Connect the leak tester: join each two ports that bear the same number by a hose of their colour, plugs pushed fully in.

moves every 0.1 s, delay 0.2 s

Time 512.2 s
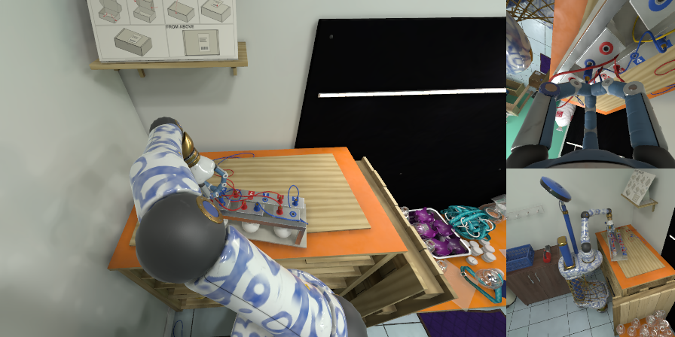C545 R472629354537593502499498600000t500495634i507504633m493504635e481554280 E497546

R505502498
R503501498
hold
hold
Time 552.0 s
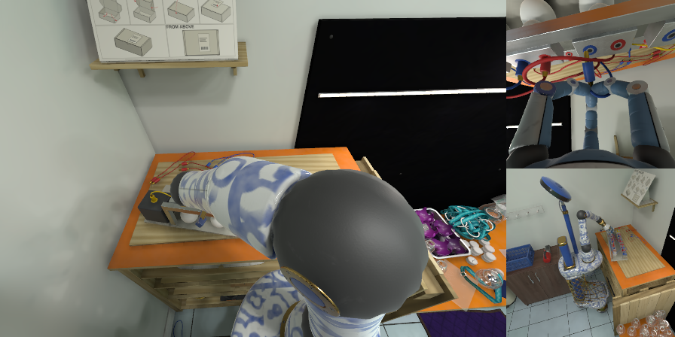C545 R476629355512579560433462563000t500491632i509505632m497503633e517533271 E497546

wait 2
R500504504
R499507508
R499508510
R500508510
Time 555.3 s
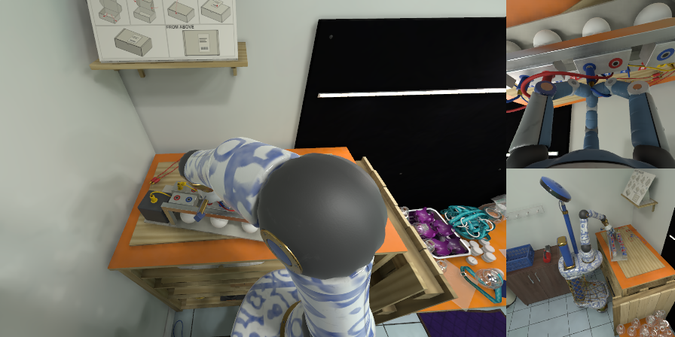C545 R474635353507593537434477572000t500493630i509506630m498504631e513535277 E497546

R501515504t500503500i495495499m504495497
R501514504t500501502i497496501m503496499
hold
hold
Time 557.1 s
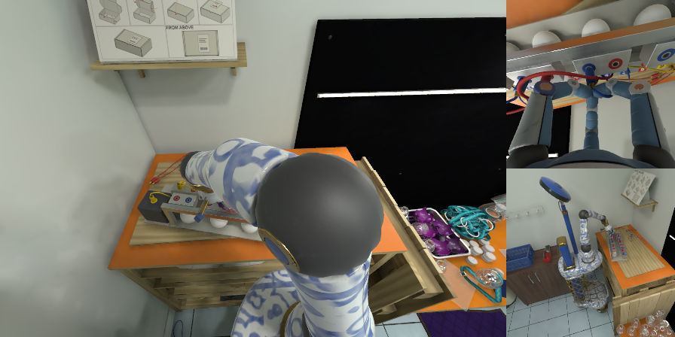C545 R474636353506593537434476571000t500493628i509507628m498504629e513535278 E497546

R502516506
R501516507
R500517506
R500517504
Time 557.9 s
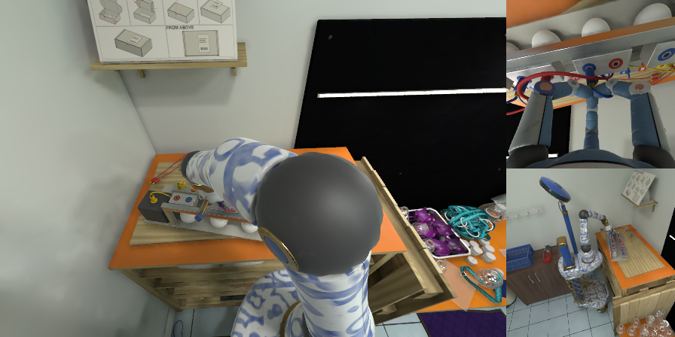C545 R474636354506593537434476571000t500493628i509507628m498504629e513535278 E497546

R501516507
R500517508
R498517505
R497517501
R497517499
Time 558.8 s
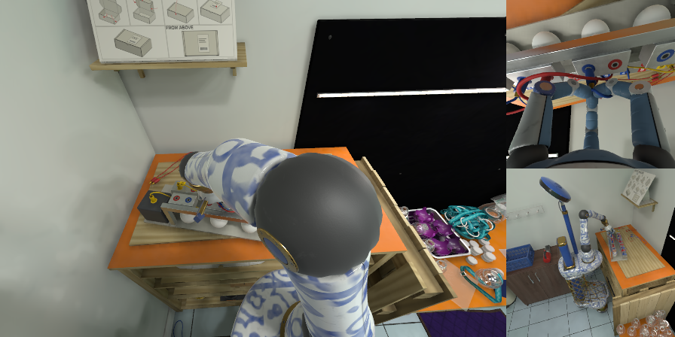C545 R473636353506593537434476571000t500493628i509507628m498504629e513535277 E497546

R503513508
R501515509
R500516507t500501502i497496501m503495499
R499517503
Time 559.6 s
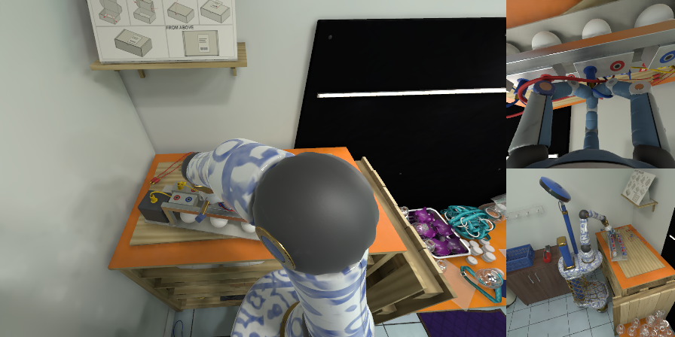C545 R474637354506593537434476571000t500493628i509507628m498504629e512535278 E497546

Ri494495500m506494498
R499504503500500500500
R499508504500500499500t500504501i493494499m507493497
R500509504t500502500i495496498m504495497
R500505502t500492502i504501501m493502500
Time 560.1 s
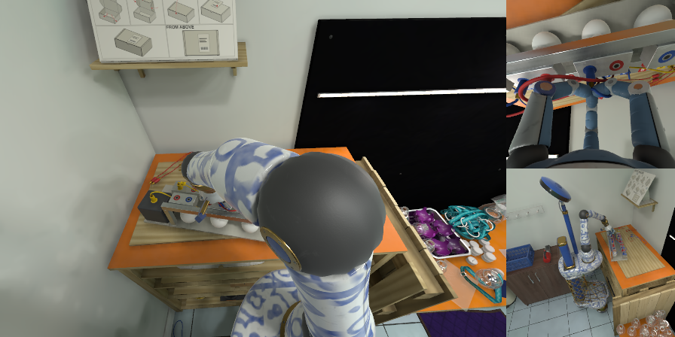C545 R474636354506593537434476571000t500493629i509506630m498504631e513535277 E497546

R500502503t500481503i514507503m480509502
R500501502t500478505i517509503m477511502
R500499500t500482505i517509503m482510502
Rt500493501i511506501
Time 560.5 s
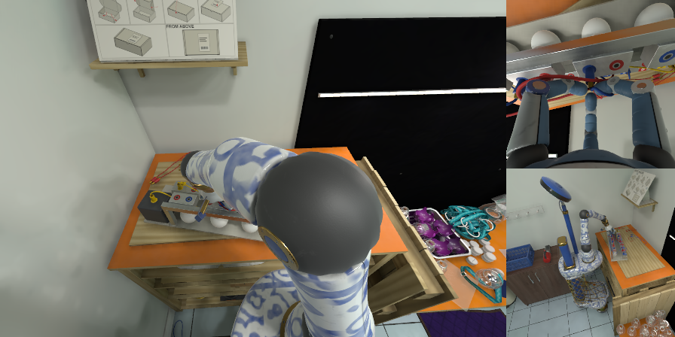C545 R474636354507593537434477572028t500476632i519511632m483510632e513535277 E497546

R500495499i503502500m497502500
R500490498t500500499
R499483497i498499500
R497476496
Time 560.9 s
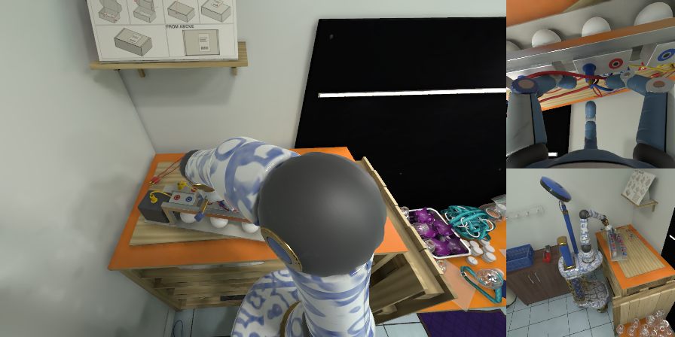C545 R474634353507593537434476571046t500469633i528516633m474515633e515534276 E497546

R493472495
R490473495
R489477497
R491484498
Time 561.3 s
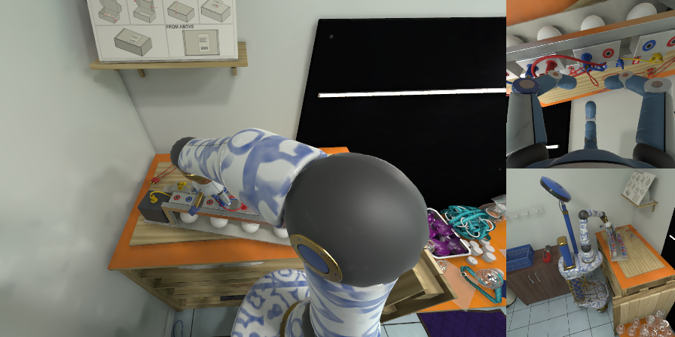C545 R471622351507593537434476571045t500469633i526515633m474515633e520533274 E497546

R495491499
hold
hold
R500500500
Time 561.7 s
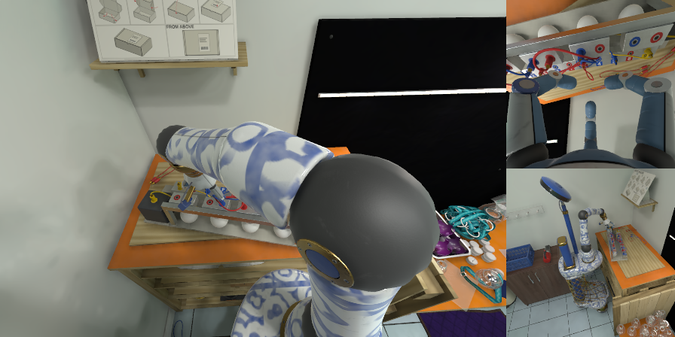C545 R469618351507593537434476571045t500469633i526515633m474515633e520533274 E497546

hold
B500500502
B500501508
B500502516
B500502525
B500503534
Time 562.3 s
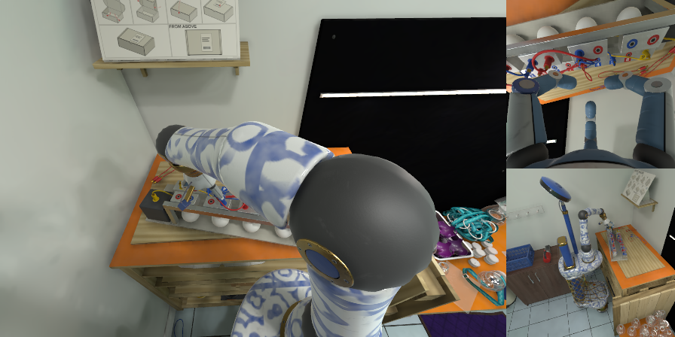C545 R469618351507593537434476571045t500469633i526515633m474515633e520533274 E497546

B499504542
B499505550
B499505556
B500506562
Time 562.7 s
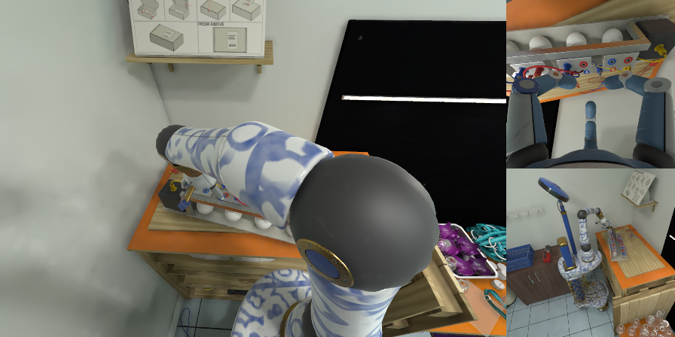C545 R469618351507593537434476571045t500469633i526515633m474515633e520533274 E497546

B499506568
B499507572
B499507576
B499507579
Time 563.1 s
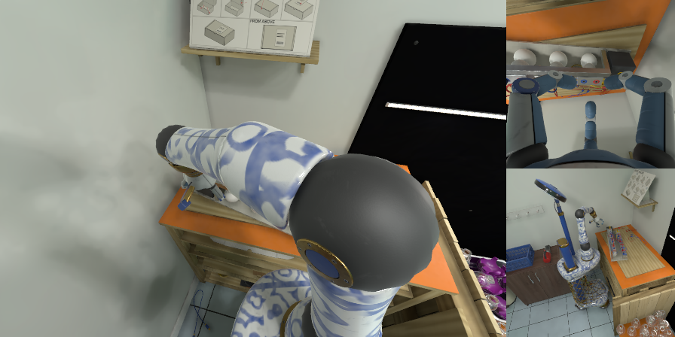C545 R469618351507593537434477571045t500469633i526515633m474515633e520533274 E497546

B499507580
B499508581
B499508581
B499507579
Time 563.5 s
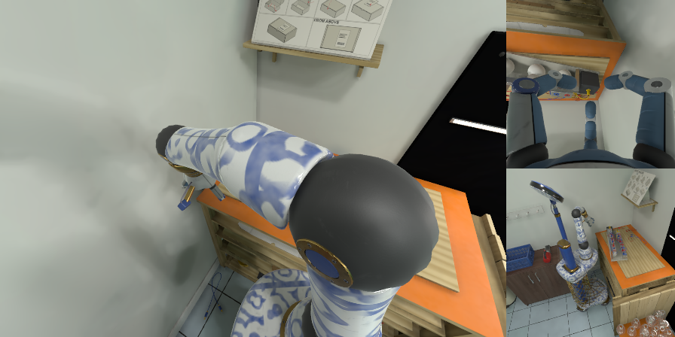C545 R469618351507593537434477571045t500469633i526515633m474515633e520533274 E497546

B499507577
B499507575
B499507572
B499506567
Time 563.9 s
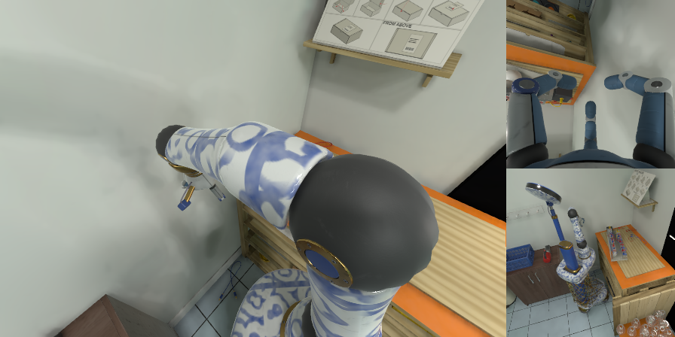C545 R469618351507593537434477571045t500469633i526515633m474515633e520533274 E497546

B499506561
B499505555
B500504547
B500504540
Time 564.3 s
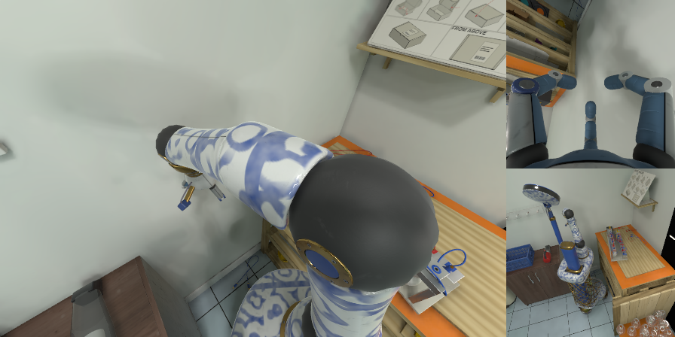C545 R469618351507593537434477571045t500469633i526515633m474515633e520533274 E497546

B500503532
B500502524
B500501515
hold
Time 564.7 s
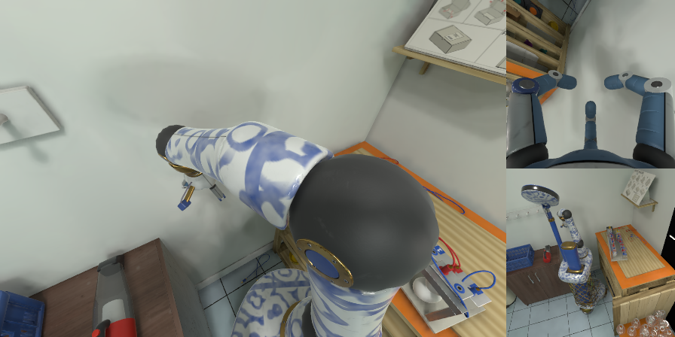C545 R469618351507593537434476571045t500469633i526515633m474515633e520533274 E497546

hold
hold
R500500500
hold
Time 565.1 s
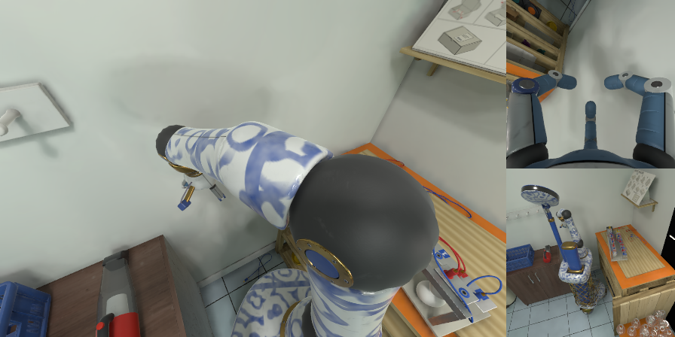C545 R469618351507593537434476571045t500469633i526515633m474515633e520533274 E497546

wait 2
E502507
E509528
E517553
E522567
E520559
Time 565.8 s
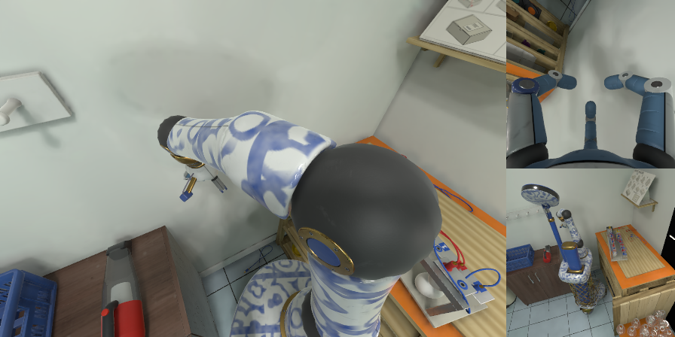C551 R472616353508593537436476573045t500469633i526515633m474515633e521531275 E499551

hold
hold
hold
hold
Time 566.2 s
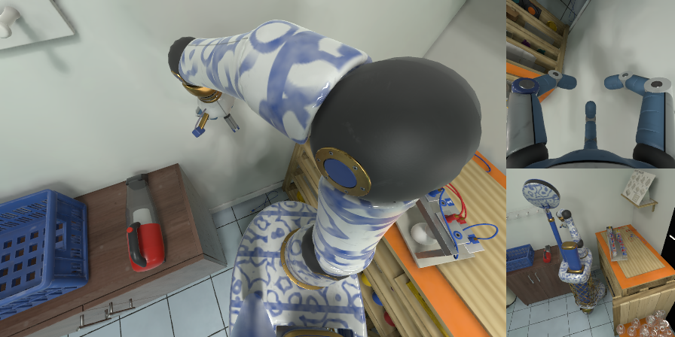C562 R481613358511593536442476578045t500469633i526515633m474515633e524529276 E503563

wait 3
R500501500
R500503500e500504500
R500508500e500509500
R500512500e500513500
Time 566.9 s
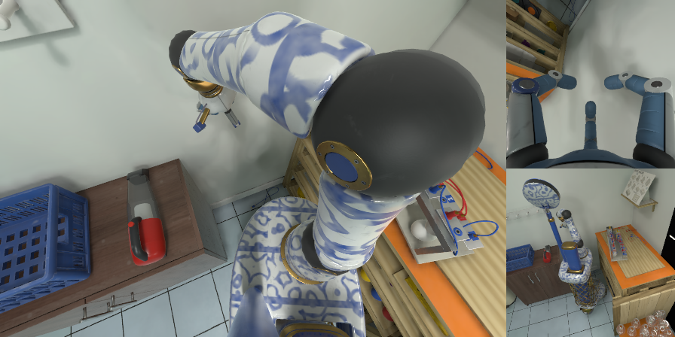C563 R481614358511593536442476578045t500469633i526515633m474515633e524529277 E503563

R500516500e500517500
R500520500e500520500
R500524500e499521500
R500526500e498521501
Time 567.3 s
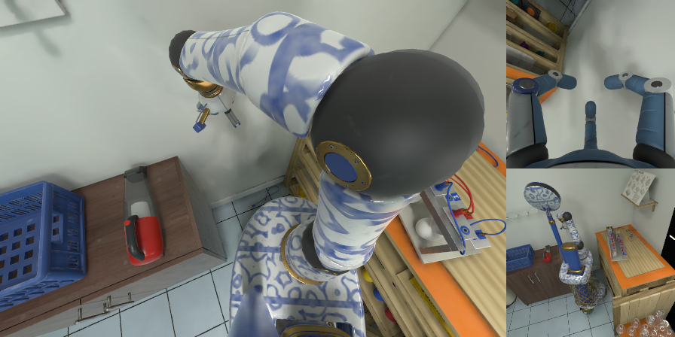C563 R481614358511593536442476578045t500469633i526515633m474515633e524529277 E503563

R500523500e499521500
R501520500e501521500
R500521500e501521500
R500522500e500521500
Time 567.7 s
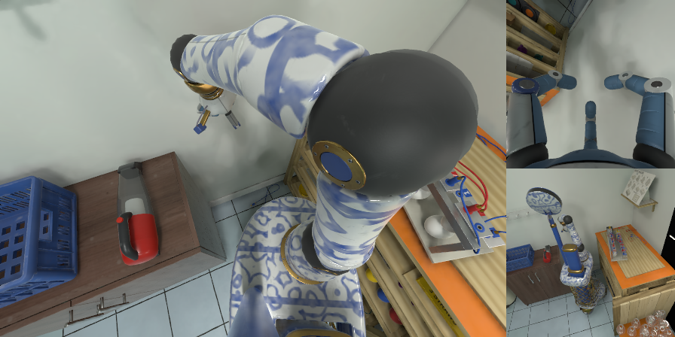C563 R481615358511593536442476578045t500469633i526515633m474515633e523529277 E503563

R500519500e500520500
R501519500e500520500
R501520500e500520500
R500519500e500520500
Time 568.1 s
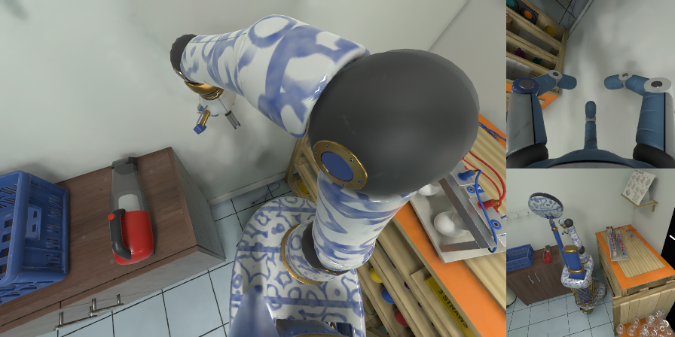C563 R481615358511593536442476578045t500469633i526515633m474515633e523529277 E503563

R500520500e500520500
R500520500e500520500
R500519500e501520500
R500519500e500520500
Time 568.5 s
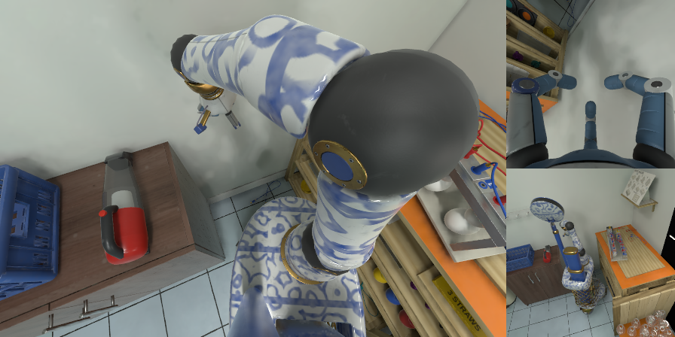C563 R481615358511593536442476578045t500469633i526515633m474515633e523529277 E503563

R500519500e500520500
R500520500e500520500
R500520500e500520500
R500520500e500520500
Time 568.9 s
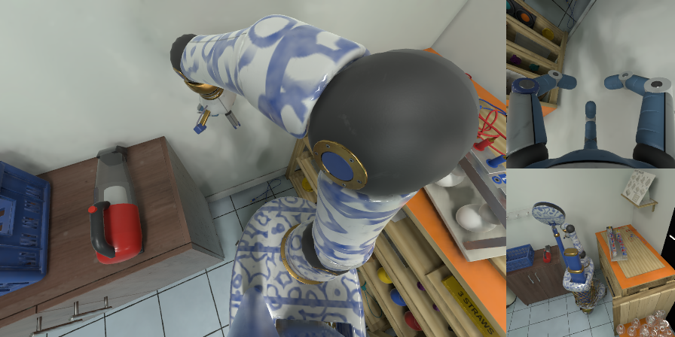C563 R481615358511593536442476578045t500469633i526515633m474515633e523529277 E503563

R500519500e500520500
R501519500e500520500
R500519500e500520500
R500520500e500520500
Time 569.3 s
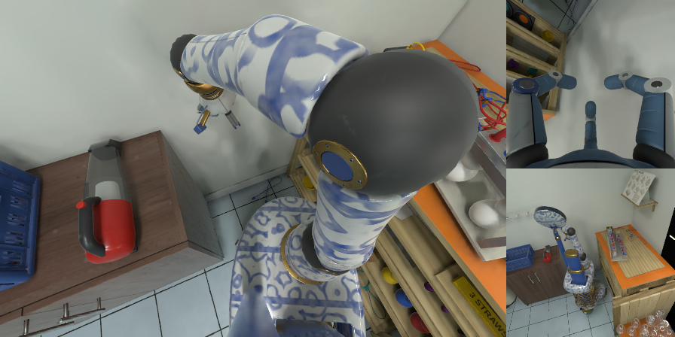C563 R481615358511593536442476578045t500469633i526515633m474515633e523529277 E503563

R500520500e500520500
R500519500e501520500
R500516500e502520499
R500511500e502517499
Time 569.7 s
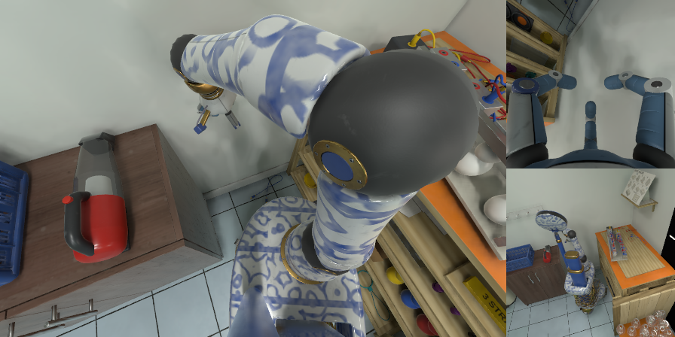C563 R481615358511593536442476578045t500469633i526515633m474515633e523529277 E503563

R500507500e501510499
Re500504500
hold
hold
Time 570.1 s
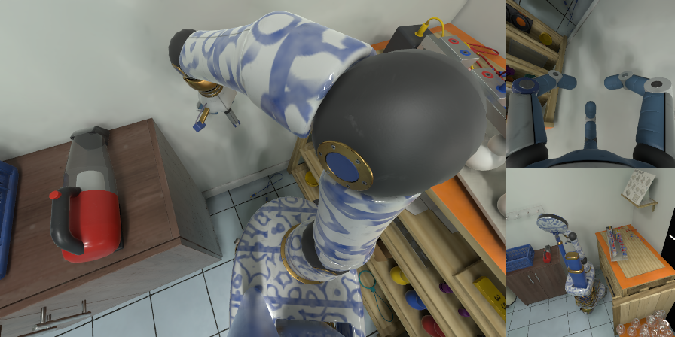C563 R481613358511593536442476578045t500469633i526515633m474515633e524529277 E503563

hold
R500503500
R500507500e500506500
R500511500e501512500
R501515500e501517499
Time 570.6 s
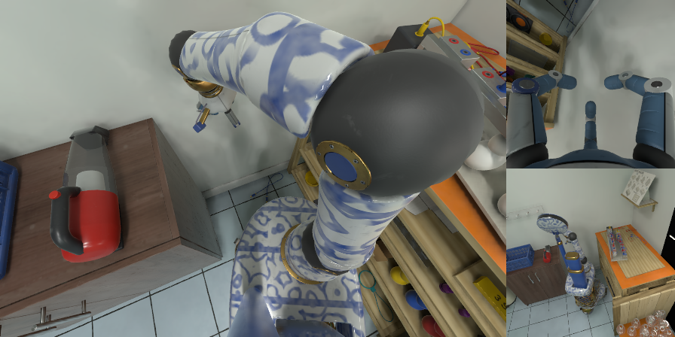C563 R481614358511593536442476578045t500469633i526515633m474515633e524529277 E503563

R500519500e500519499
R500522500e499521500
R500526500e498521501
R500524500e499520501
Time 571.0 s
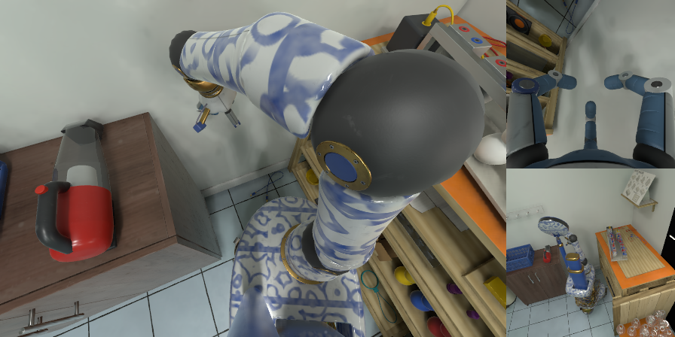C563 R481614358511593536442476578045t500469633i526515633m474515633e524529277 E503563

R500520500e500520500
R500521500e500521500
R500522500e500521500
R500519500e501520500
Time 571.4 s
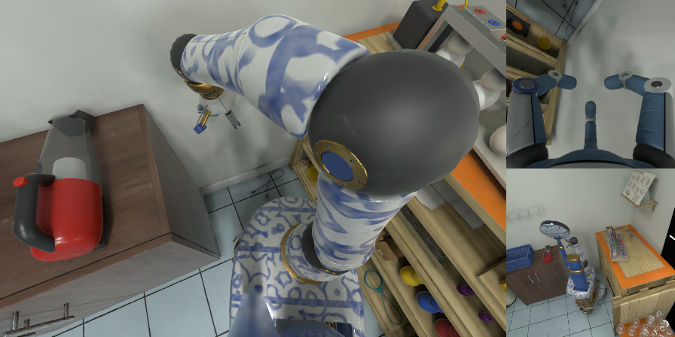C563 R481615358511593536442476578045t500469633i526515633m474515633e523529277 E503563

R500520500e500520500
R500520500e500520500
R500520500e500520500
R501520500e500520499
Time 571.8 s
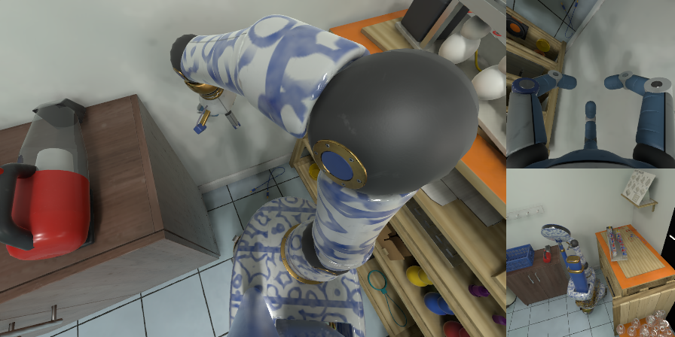C563 R481615358511593536442476578045t500469633i526515633m474515633e523529277 E503563

R500519500e500520499
R500520500e500520500
R500520500e501520500
R500520500e500520500
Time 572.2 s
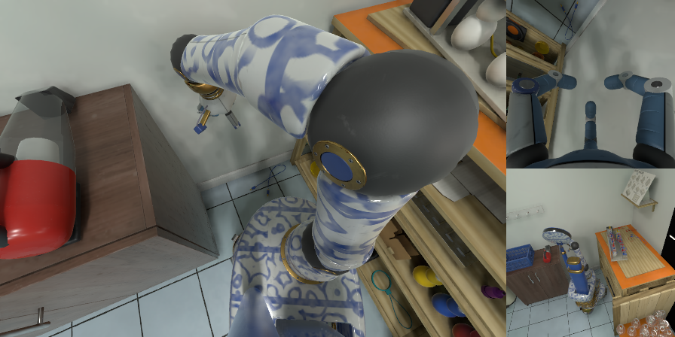C563 R481615358511593536442476578045t500469633i526515633m474515633e523529277 E503563

R500519500e500520500
R500519500e500520500
R501520500e500520500
R500520500e500520500
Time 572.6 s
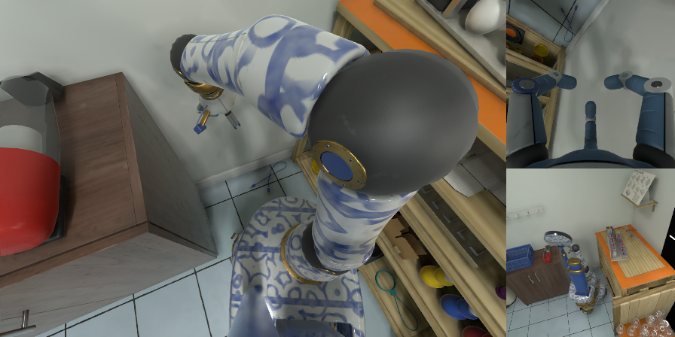C563 R481615358511593536442476578045t500469633i526515633m474515633e523529277 E503563

R500519500e501520500
R500520500e500520500
R500520500e500520500
R500520500e500520500
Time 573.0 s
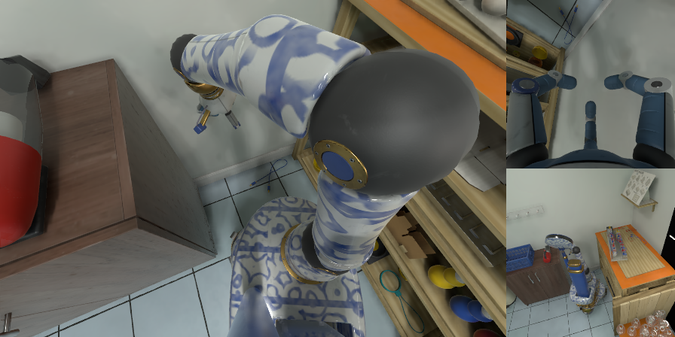C563 R481615358511593536442476578045t500469633i526515633m474515633e523529277 E503563

R500519500e500520500
R500517500e501520499
R500514500e502520499
R500509500e502514499
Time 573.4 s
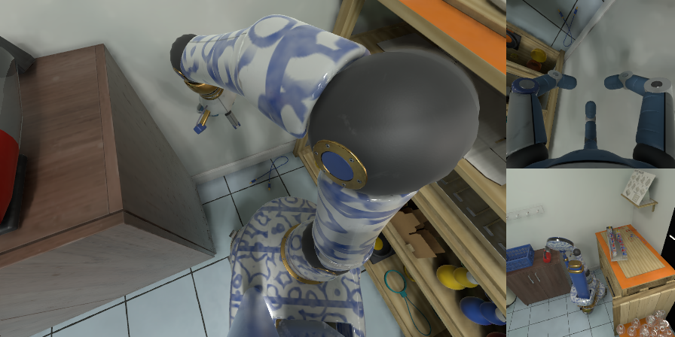C563 R481615358511593536442476578045t500469633i526515633m474515633e523529277 E503563

R500505500e501506500
hold
hold
hold
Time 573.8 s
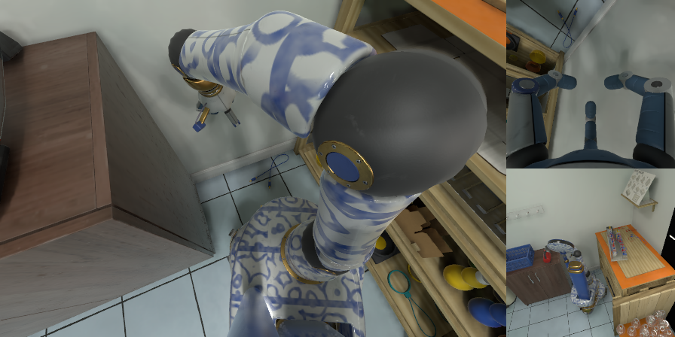C563 R481613358511593536442476578045t500469633i526515633m474515633e524529277 E503563

R501501500t500499500i499500500
R505508502497497501500t500504500i494497500m505497500
R509518505493494503500t500510500i490494500m510494500
R516532510488490506500t500510500i490494500
R522544514485486508500t500504500i495497500m504497500
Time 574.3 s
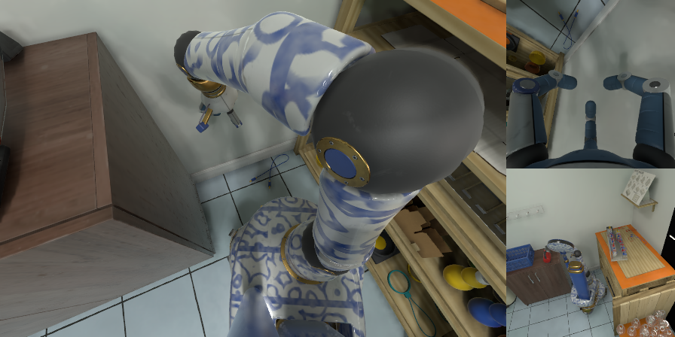C563 R483617359508595532439479576035t500474633i522512633m478513633e524529278 E503563

R525550516484484510500t500502500i497498500m503498500
R526552516484483511500t500502500
R527552515485483512500t500504500
R526553515485483513500t500501498i497498498m503498498
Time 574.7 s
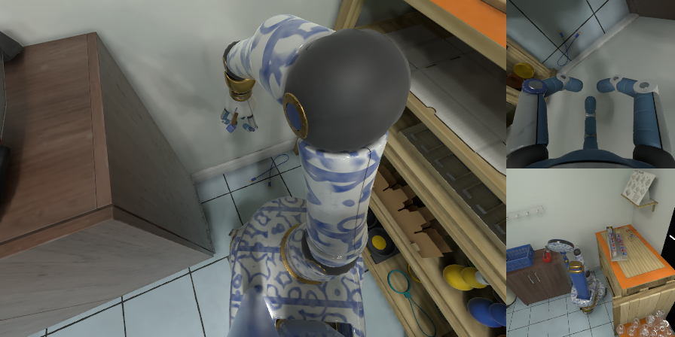C563 R492638365490599508425487565022t500479633i516509633m484509633e519534293 E503563

R523554514487485513500t500502500i500500499m501500500e506535562
R520556512490487512500t500501500e509539557
R515557508493491509500i501501501m499501501e510539549
R510558505496494506500e508539541
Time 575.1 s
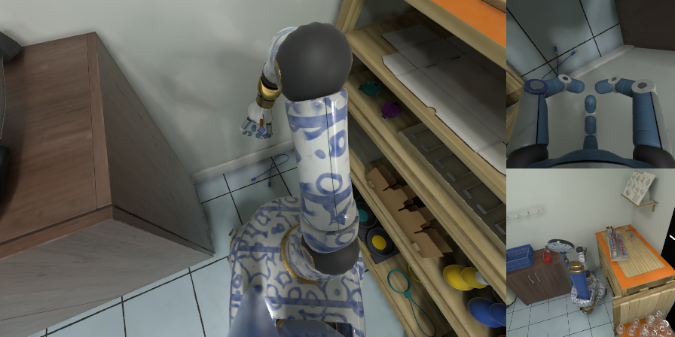C563 R502662370472595484415484550018t500482633i515508632m486508632e521548320 E503563

R505558503498496504500e505538534
R502559501e503538529
R501560500e502540526
R501559500501500500500e502542523
